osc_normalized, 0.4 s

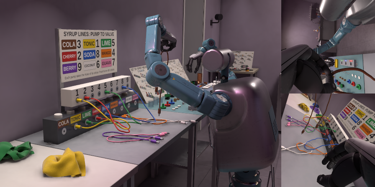R 424 -370 287, 8 17 -98, 58 79 19, 24, tips 15 27 124, 24 67 125, 7 66 125. L 446 44 432, 40 -49 -78, 63 76 -15, 0, tips 17 -38 107, 19 -52 109, 7 -45 63. Base. Camera -212 1672 520, 44 -88 -18, -89 -45 0

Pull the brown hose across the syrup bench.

[0.000, 0.000, 0.000, 0.000, 0.000, 0.000, 0.49, 0.000, 0.000, 0.000, 0.000, 0.000, 0.000, 0.000, 0.000, 0.000, 0.000, 0.000, 0.000, 0.000, 0.000, 0.000, 0.99, 0.000, 0.000, 0.000, 0.000, 0.000, 0.000, 0.000, 0.000, 0.000, 0.000, 0.000, 0.000]
